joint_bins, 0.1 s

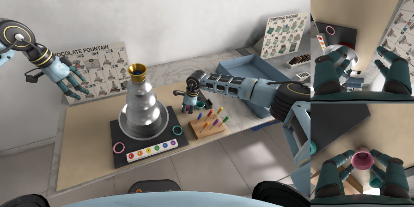R joints 77 37 -102 80 -97 69 -119, 518 -201 44, 0 0 -100, 96 -27 0, 35, tips 18 -26 131, 19 26 131, -19 24 131, -19 -23 130. L joints 82 68 -71 104 -83 89 61, 483 280 279, 11 -23 -97, 91 42 0, 65, tips 18 40 131, 19 -41 131, -19 -40 131, -19 40 131. Torso joints 731. Base. Head -3 54. Camera 127 -3 641, 59 -3 -81, -5 -100 0

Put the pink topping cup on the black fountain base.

131 130 129 131 129 131 129 44 128 128 128 128 128 128 128 128 128 128 128 128 128 128 128 128 128 128 128 147 128 128 128 128 128 128 128 128 128 128 128 128 128 128 128 128 128 128
